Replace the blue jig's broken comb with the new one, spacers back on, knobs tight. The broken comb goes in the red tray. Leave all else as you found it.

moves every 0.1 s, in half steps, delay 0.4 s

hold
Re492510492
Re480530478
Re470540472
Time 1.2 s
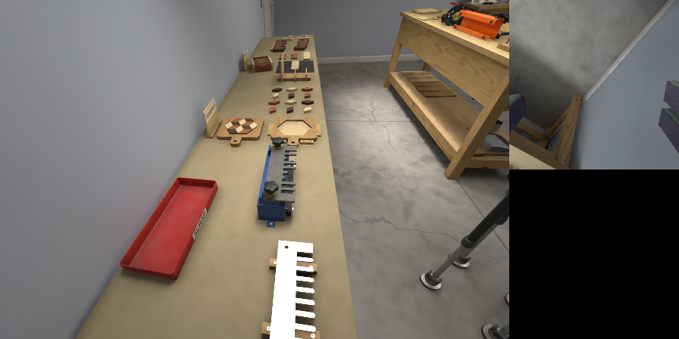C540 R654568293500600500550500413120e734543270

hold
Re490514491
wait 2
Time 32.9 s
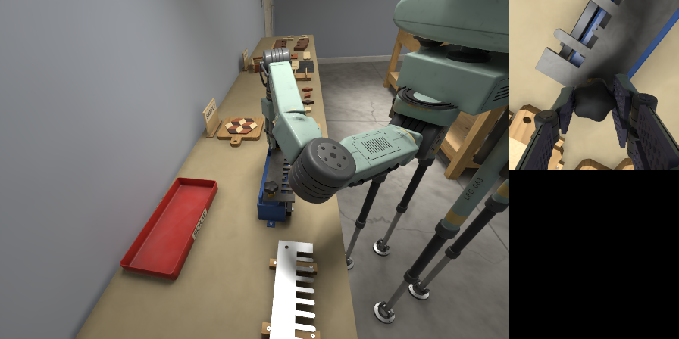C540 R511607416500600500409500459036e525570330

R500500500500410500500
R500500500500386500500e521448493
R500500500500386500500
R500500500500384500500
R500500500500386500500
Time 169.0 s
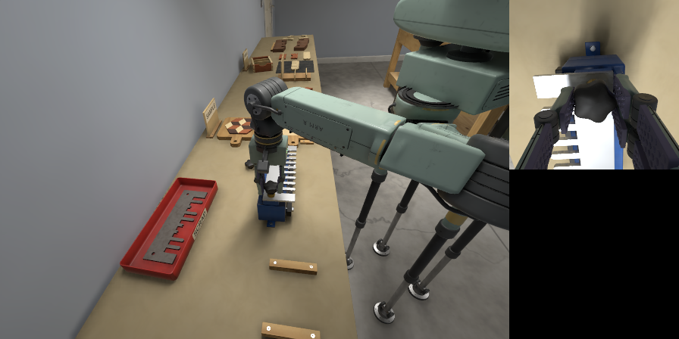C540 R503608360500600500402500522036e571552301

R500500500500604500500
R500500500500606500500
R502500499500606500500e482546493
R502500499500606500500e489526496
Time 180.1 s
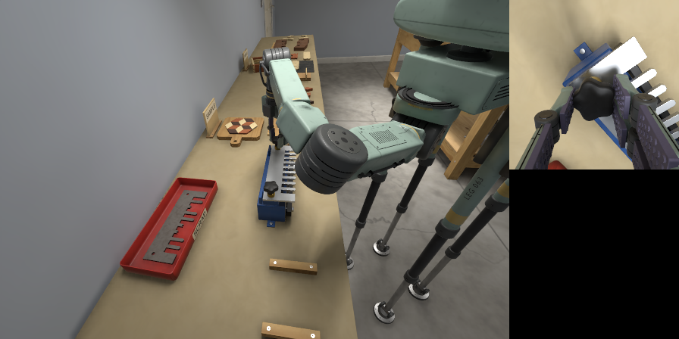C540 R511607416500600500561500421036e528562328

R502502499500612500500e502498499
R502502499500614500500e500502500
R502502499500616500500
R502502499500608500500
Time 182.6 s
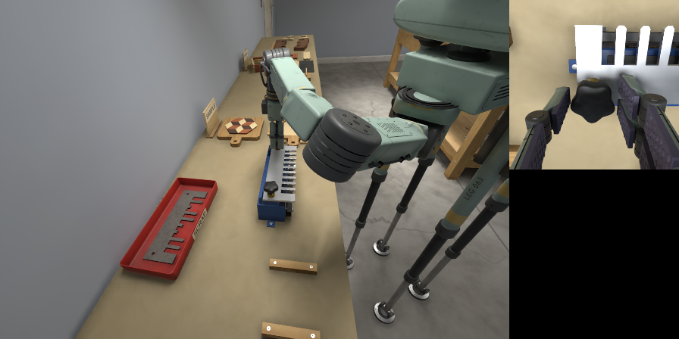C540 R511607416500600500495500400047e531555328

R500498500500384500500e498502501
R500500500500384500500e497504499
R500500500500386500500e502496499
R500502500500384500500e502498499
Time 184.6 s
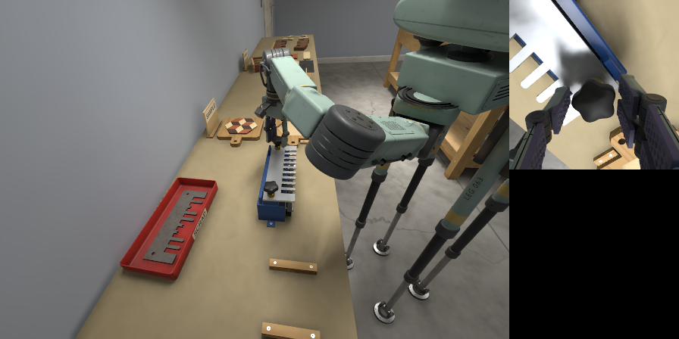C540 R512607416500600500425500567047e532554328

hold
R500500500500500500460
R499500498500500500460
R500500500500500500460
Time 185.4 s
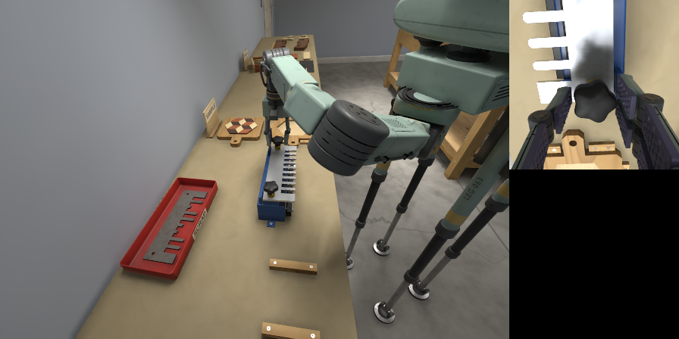C540 R511607416500600500402500521040e533552328

hold
hold
hold
R500500500500546500500
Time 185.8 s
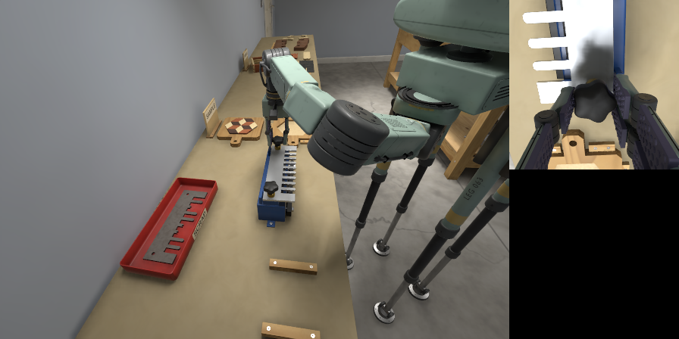C540 R511607416500600500402500521036e533552328

R500500500500590500500
R500500500500614500500e474556501
R502500499500614500500
R502500499500614500500e487530501
R502500499500616500500e495512502
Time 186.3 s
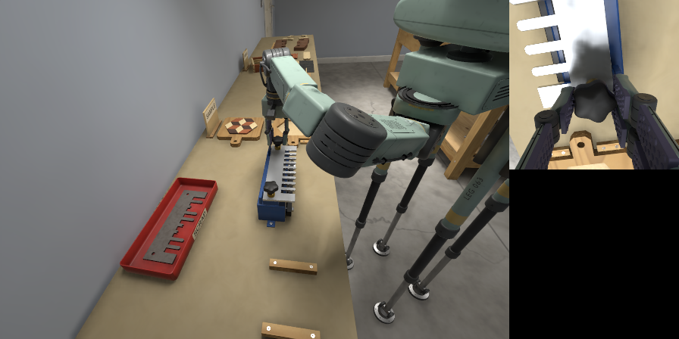C540 R511607416500600500408500540036e532553328

R502500499500616500500e500500500
R502500499500616500500e500502500
R502500499500616500500e502498499
R502500499500614500500e500500500
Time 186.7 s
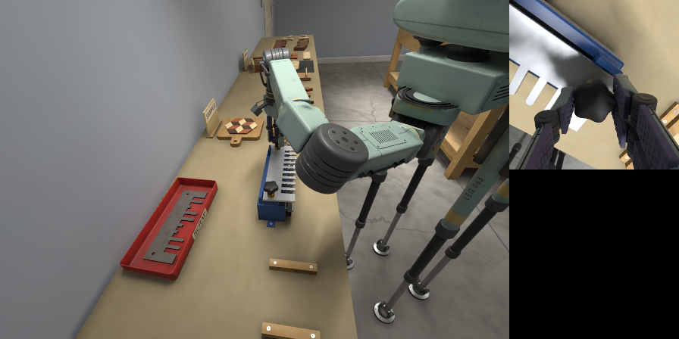C540 R511607416500600500465500594036e528562328

R502500499500614500500e502496499
R502500499500616500500e500500500
R501500497500614500500e503496501
R501500497500616500500e502500499
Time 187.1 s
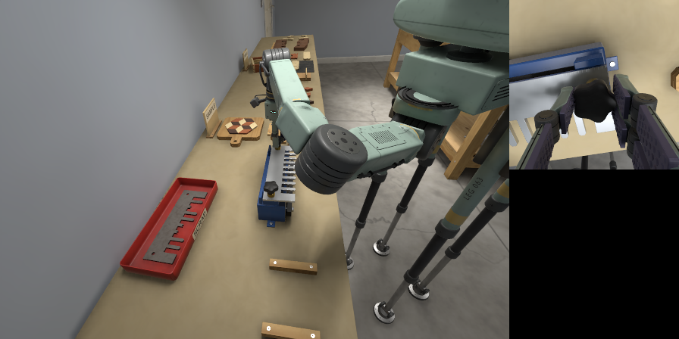C540 R511607416500600500543500590036e528563328

R501500497500614500500e502498499
R501500497500616500500e500500500
R501502497500616500500e498506501
R499502498500618500500e500502500
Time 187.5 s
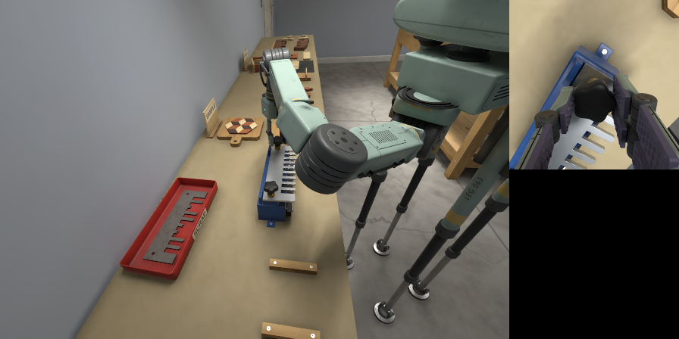C540 R511607416500600500595500531036e528562328

R499502498500614500500e500502500
R499502498500616500500e502496499
R499502498500614500500e500502500
R499502498500616500500e502496499
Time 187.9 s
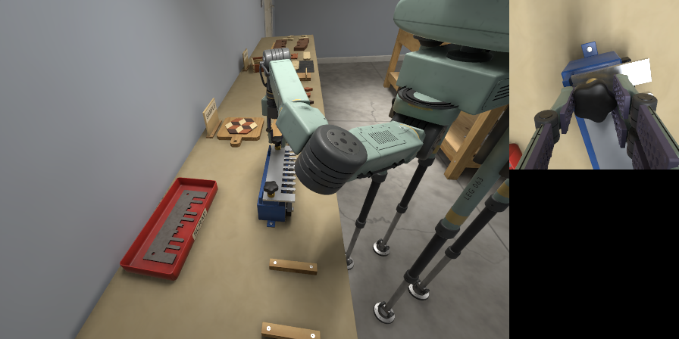C540 R512607416500600500588500452036e528563328

R499502498500612500500e500502500
R499502498500614500500e502496499
R499502498500616500500e500502500
R500502500500616500500e502496499
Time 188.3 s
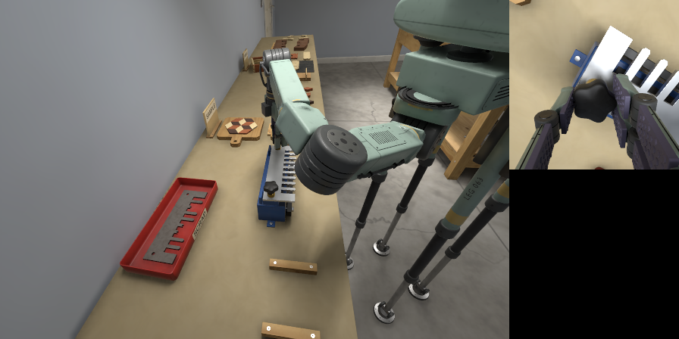C540 R512607416500600500526500403036e528563328

R500502500500616500500
R500502500500610500500
R500502500500572500500e490524502
hold
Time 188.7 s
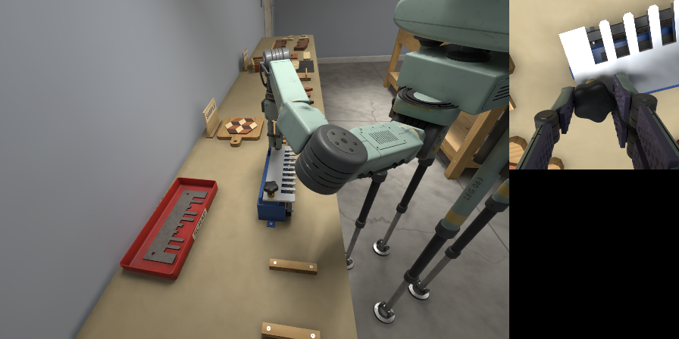C540 R512607416500600500449500414036e528563328

hold
hold
R500502500500500500511
hold
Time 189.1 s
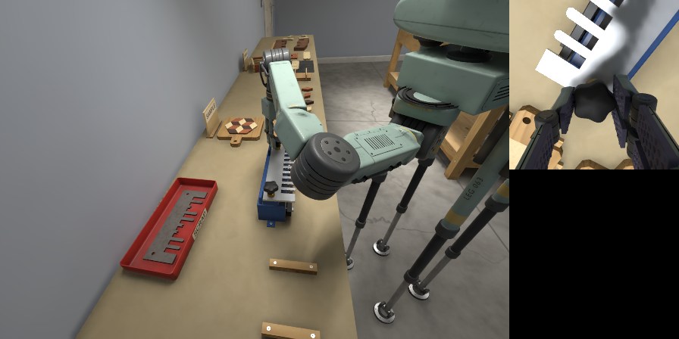C540 R512607416500600500408500460036e526567329

R500500500
hold
R500498500500492500500
R500500500500454500500
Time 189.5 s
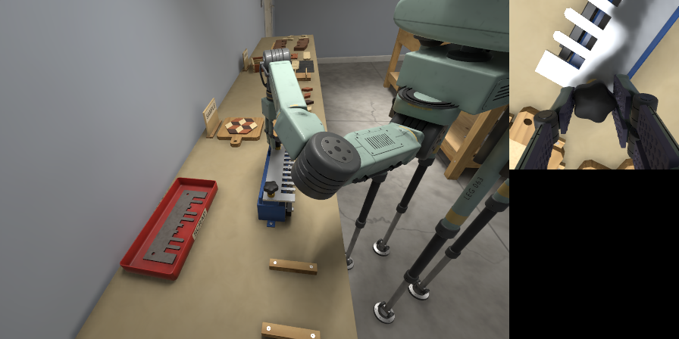C540 R512607416500600500408500460039e526567329

R500500500500414500500
R500500500500392500500
R500500500500388500500
R500500500500386500500
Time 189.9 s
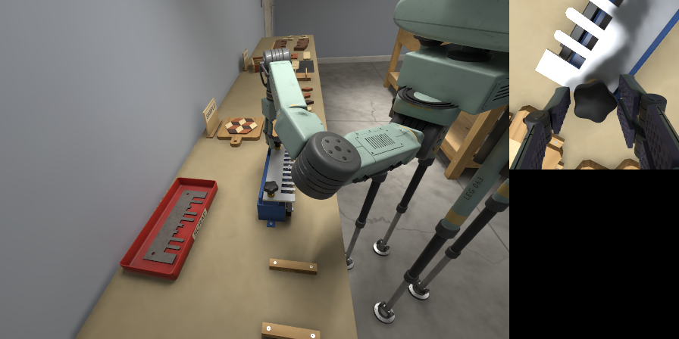C540 R512607416500600500410500456047e526566329

R500500500500386500500e516468497
R500500500500386500500e509482500
R500500500501384502500e504496498
R500498500501384502500e504496498
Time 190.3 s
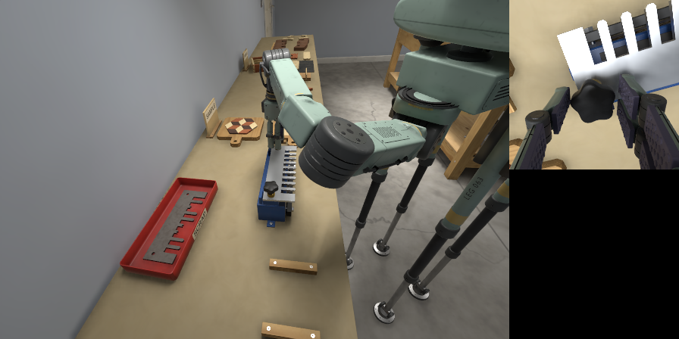C540 R512607416500600500465500406047e530559328

R500500500500384500500e497508499
R500500500500386500500e502496499
R498500501500386500500e498502501
R500500500500384500500e504490500
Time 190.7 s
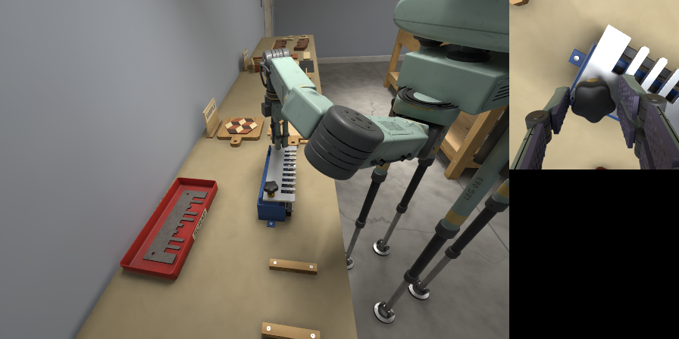C540 R512607416500600500543500410047e532554328

R500500500500384500500e499502498
R500500500500386500500e501500497
R500500500500384500500e497506499
R500500500500386500500e502496499
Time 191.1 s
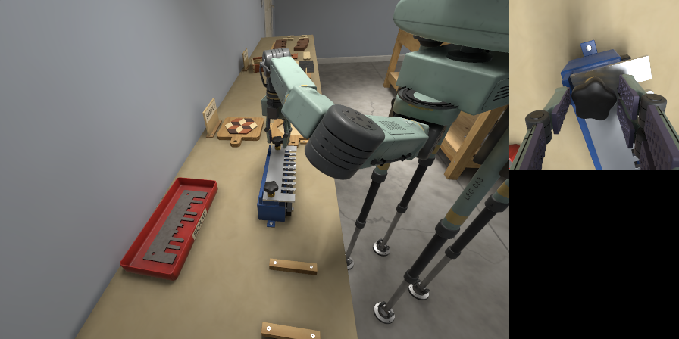C540 R512607416500600500595500469047e532554328

R500500500500386500500e500500500
R500500500500384500500e497506499
R500500500500384500500e500502500
R500500500500384500500e501498502
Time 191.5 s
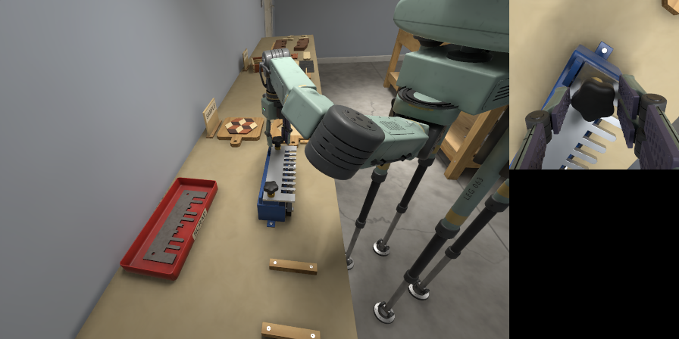C540 R512607416500600500588500547047e532554328

R500500500500386500500e503494501
R500500500500386500500e496506502
R500500500500384500500e503496501
R500500500500386500500e500502500
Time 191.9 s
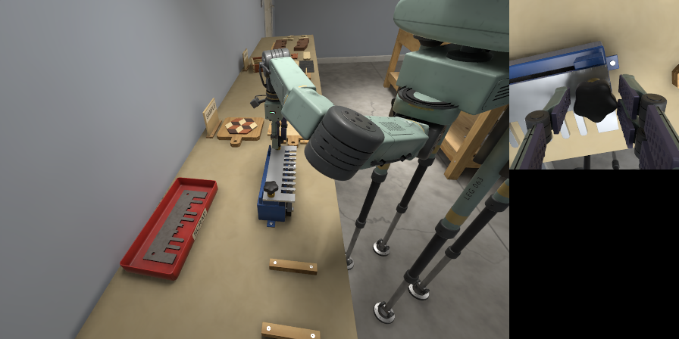C540 R511607416500600500527500596047e532554328

R500500500500384500500e505488502
R500500500500386500500e503492501
R500500500500394500500e503494501
R502500499500430500500
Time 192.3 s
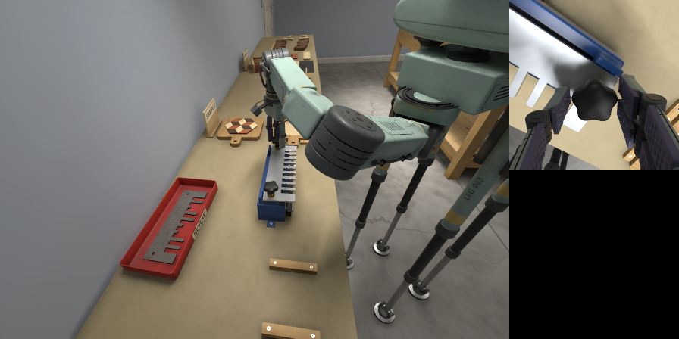C540 R511607416500600500449500586047e532554328

R500500500500470500500
R500500500
R500500500500500500460
R500500500500502500460
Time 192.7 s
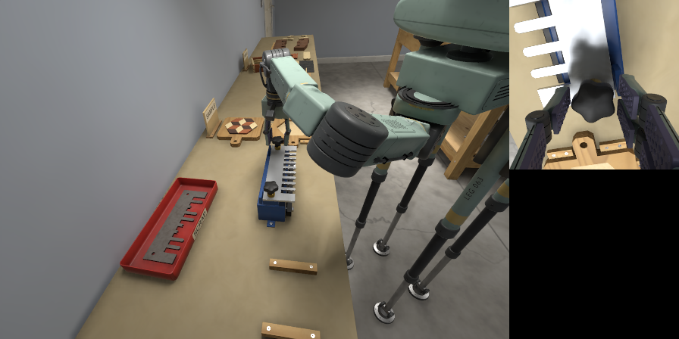C540 R511607416500600500404500527047e533552328

R500500500500502500460
R500500500500500500460
R500500500500500500490
R500500500500500500490
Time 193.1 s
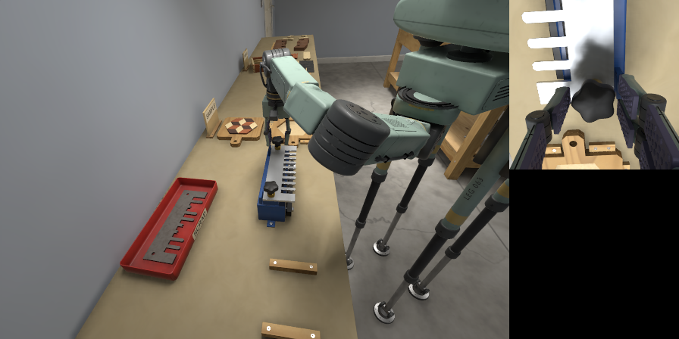C540 R512607416500600500402500521045e533551328

R500500500500500500490
hold
hold
hold
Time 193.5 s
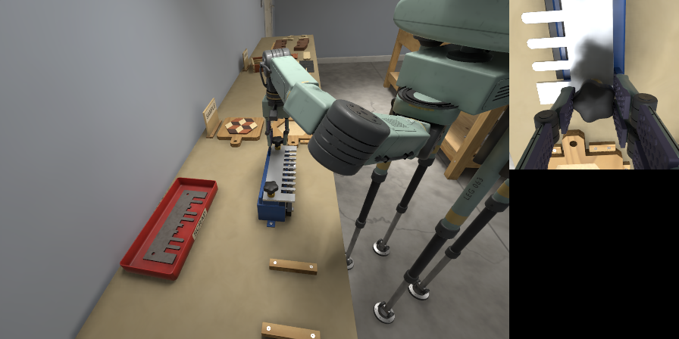C540 R511607416500600500402500522036e533551328

hold
R500500500500544500500
R500500500500590500500e478544501
R500500500500614500500
R502500499500614500500
R502500499500616500500e486530504
R502500499500616500500e493516503
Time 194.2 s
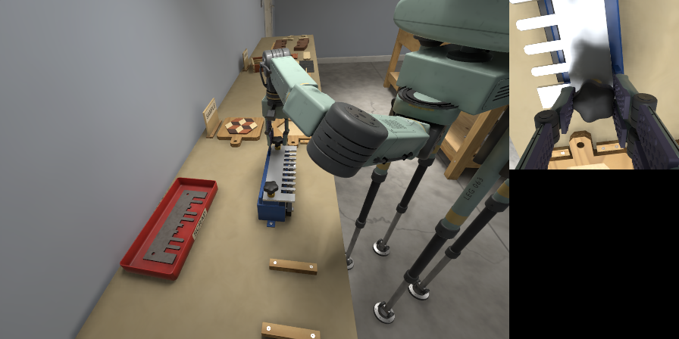C540 R511607416500600500408500540036e533553328

R502500499500616500500e495512502
R502500499500614500500e498504501
R502500499500614500500e498504501
R502500499500614500500e502496499
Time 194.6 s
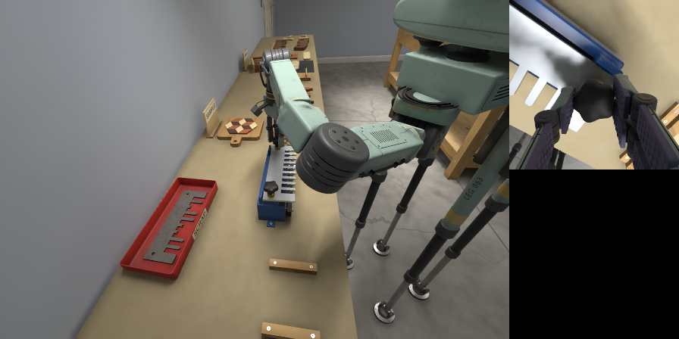C540 R511607416500600500466500594036e528562328

R502500499500616500500e500500500
R502502499500616500500e504494498
R501502497500616500500e502500499
R501502497500616500500e504494498
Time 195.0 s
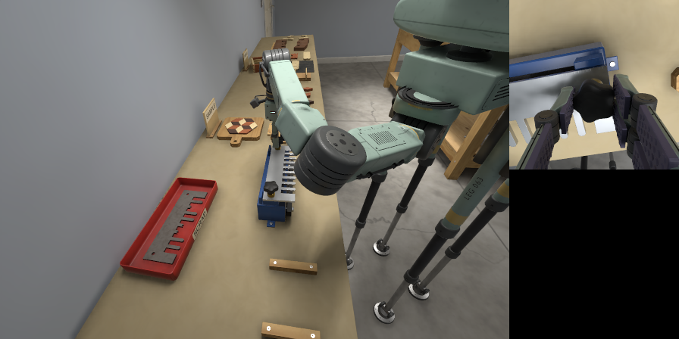C540 R511607416500600500543500590036e528563328

R501502497500614500500e500502500
R501502497500614500500e502496499
R501502497500612500500e500502500
R499502498500614500500e504494498
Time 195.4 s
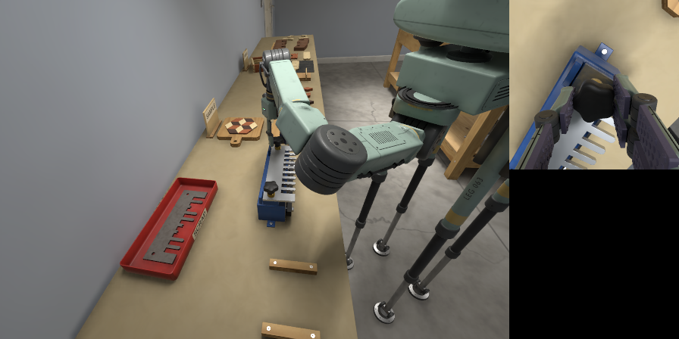C540 R511607416500600500595500530036e528563328

R499502498500616500500e500502500
R499502498500614500500e502496499
R499502498500614500500
R499502498500614500500e502498499
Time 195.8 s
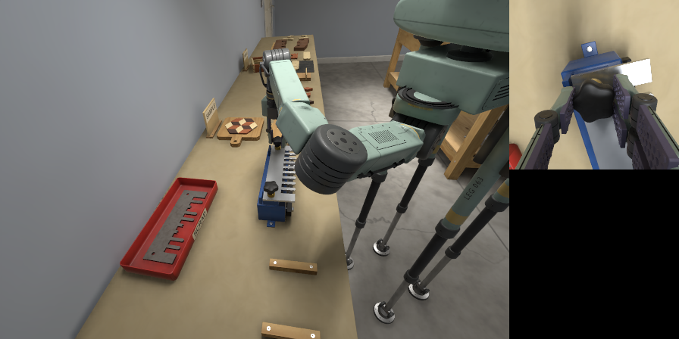C540 R512607416500600500588500452036e528563328

R499502498500616500500e499506498
R499502498500614500500e504494498
R500502500500616500500e498506501
R500502500500614500500e504492498
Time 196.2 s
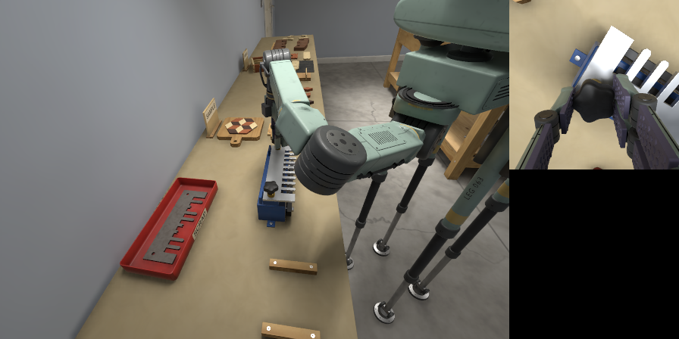C540 R512607416500600500526500403036e528563328

R500502500500612500500e498504501
R500502500500606500500
R500502500500572500500
hold
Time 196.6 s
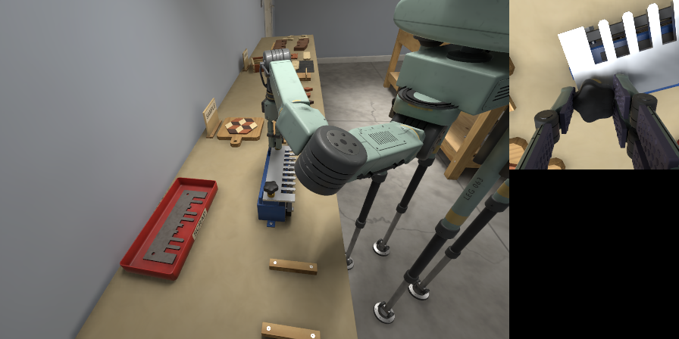C540 R512607416500600500448500415036e528563328

hold
hold
R500502500500500500511
hold
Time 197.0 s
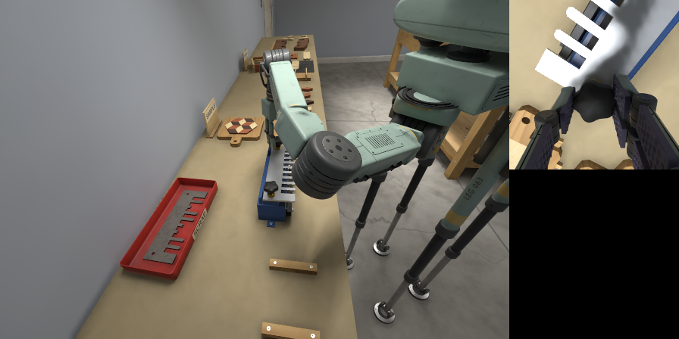C540 R512607416500600500409500459036e527566329

hold
hold
hold
hold
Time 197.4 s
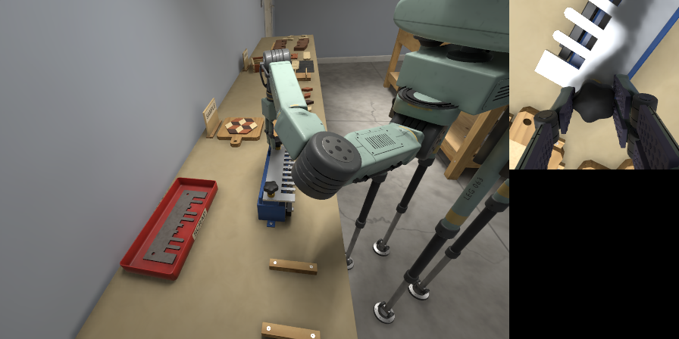C540 R512608416500600500408500460039e526566329

R500498500500476500500
R500498500500432500500
R500500500500398500500
R500500500500388500500
R500500500500388500500e524448496
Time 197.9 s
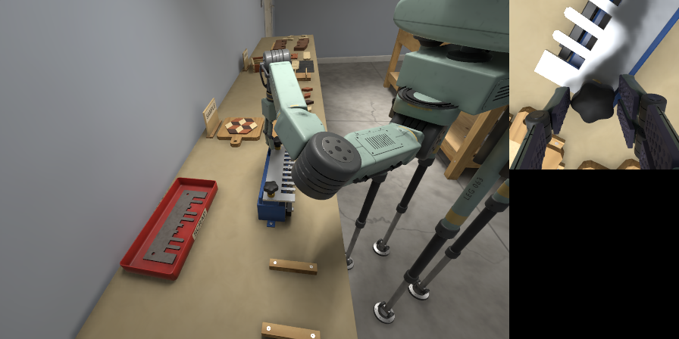C540 R512608416500600500409500459047e526566329

R500500500500386500500
R500500500500384500500e513474499
R500498500500386500500e499502498
R500500500500386500500e497508497
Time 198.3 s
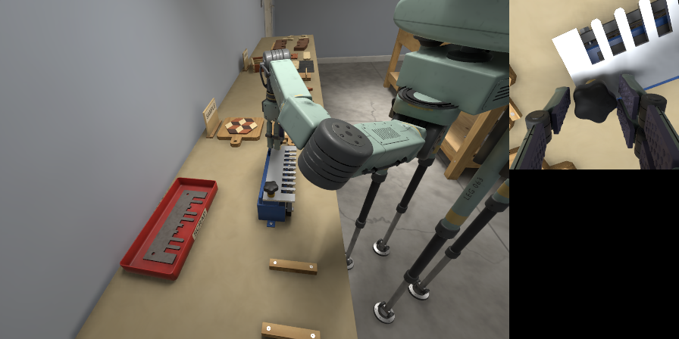C540 R512608416500600500455500411047e529560328

R500500500500384500500e501500497
R500500500501384502500e502498499
R500500500500386500500e497508499
R500500500500384500500e500500500
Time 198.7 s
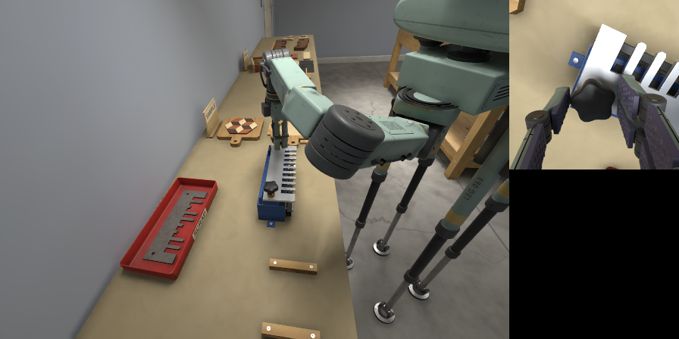C540 R512608416500600500534500406047e532554328

R500500500500384500500e500500500
R500500500500384500500e502496499
R500500500500384500500e497508499
R500500500500386500500e502496499
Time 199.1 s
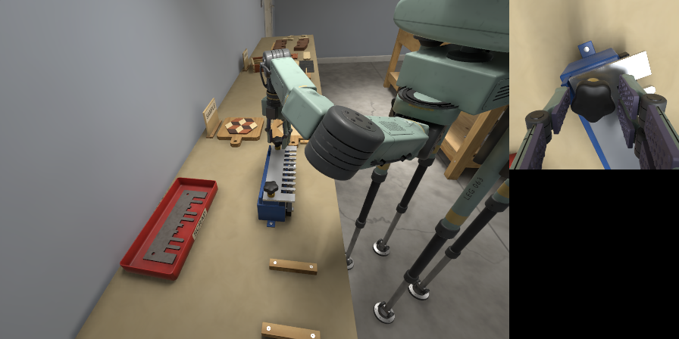C540 R512608416500600500591500459047e532554328

R500500500500386500500e500502500
R500500500500388500500e504492500
R500500500500386500500e500502500
R500500500500384500500e498502501
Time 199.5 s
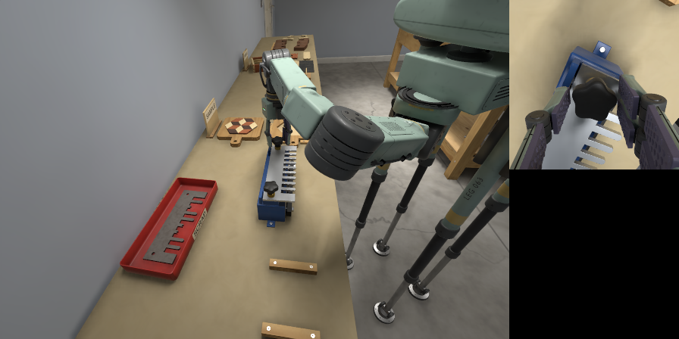C540 R512608416500600500592500539047e532554328

R500500500500386500500e498504501
R500500500500388500500e500500500
R500500500500386500500e501496502
R500500500500386500500e496504502
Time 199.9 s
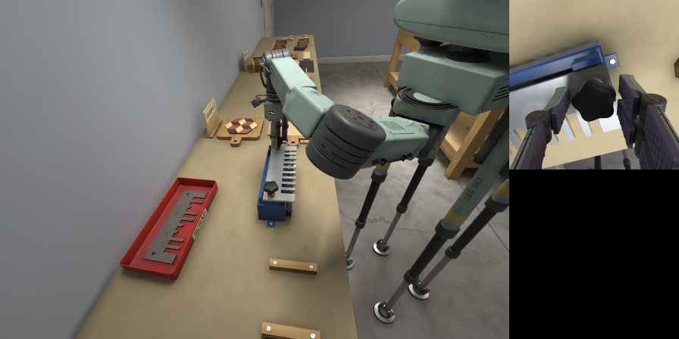C540 R512607416500600500535500594047e532553328

R500500500500384500500e501498502
R500500500500384500500e504492500
R500500500500384500500e504490500
R500500500500410500500
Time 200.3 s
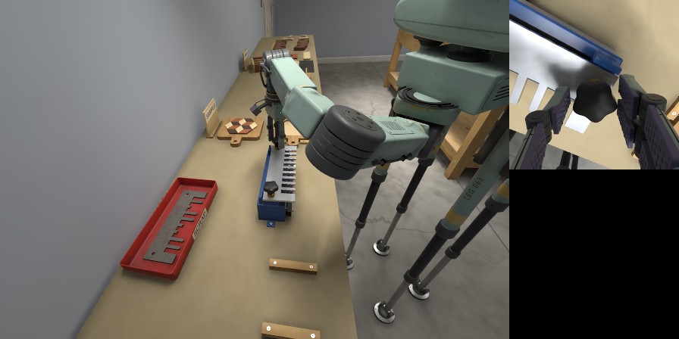C540 R512608416500600500458500591047e532554328

R500500500500452500500
hold
R500500500
R500502500500500500460
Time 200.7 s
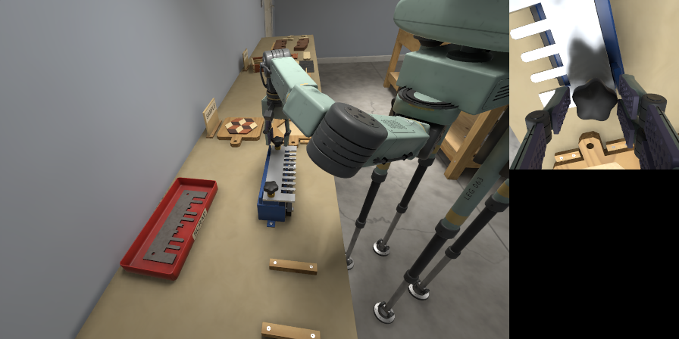C540 R512608416500600500405500533047e533553328

R500500500500500500460
R500500500500500500460
R500500500500500500461
hold
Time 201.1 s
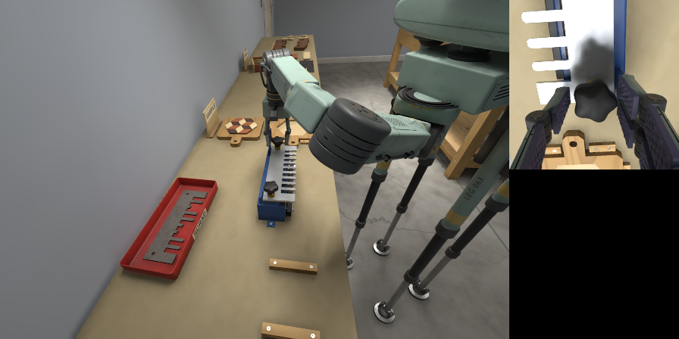C540 R512608416500600500402500521047e533551328

hold
hold
hold
R500500500499546498500e487526499
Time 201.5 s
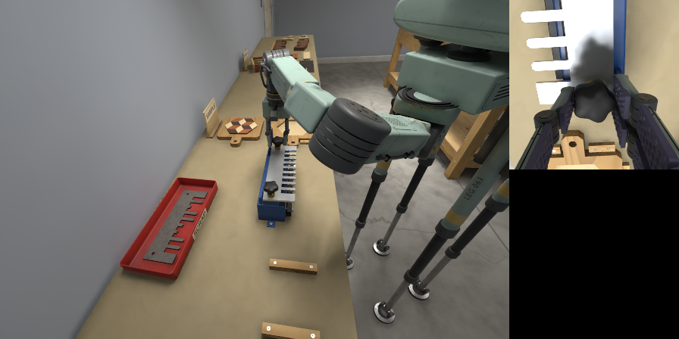C540 R511608416500600500402500521036e533551328

R500500500499590498500
R500500500500614500500
R502500499500612500500e477552503
R502500499500616500500
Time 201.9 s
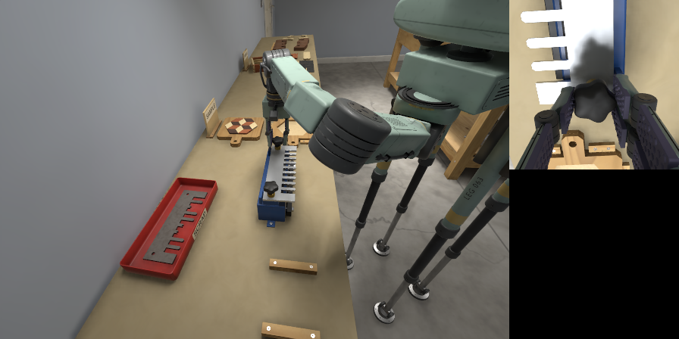C540 R511608416500600500403500523036e533551328

R502500499500614500500e493516503
R500500500500616500500e498502501
R500500500500616500500e503492501
R502500499500616500500e500500500
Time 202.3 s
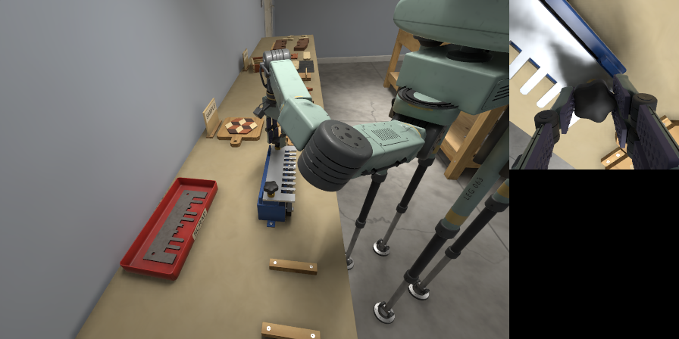C540 R511608416500600500447500584036e529560328

R502500499500614500500e502496499
R502500499500616500500
R502500499500614500500e500500500
R500500500500614500500e498504501
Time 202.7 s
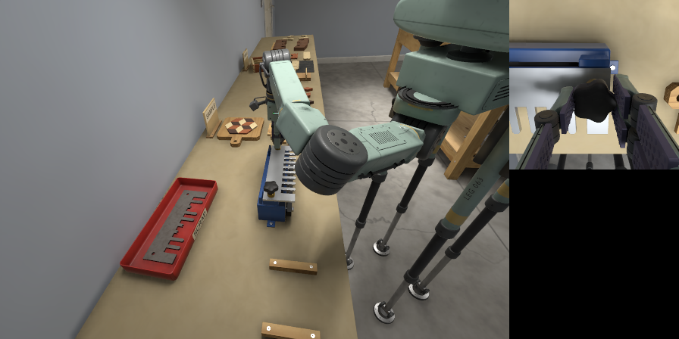C540 R511608416500600500524500597036e528563328

R500500500500616500500e504492498
R499500498500616500500e500502500
R501500497500612500500e504492498
R500500500500614500500e499504498
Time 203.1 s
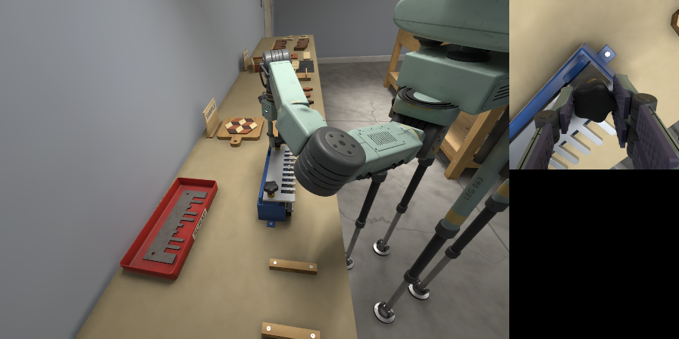C540 R511608416500600500587500550036e528564328

R500500500500614500500e503494497
R500500500500614500500e498504501
R500500500500614500500e503494497
R499500498500616500500e499506498
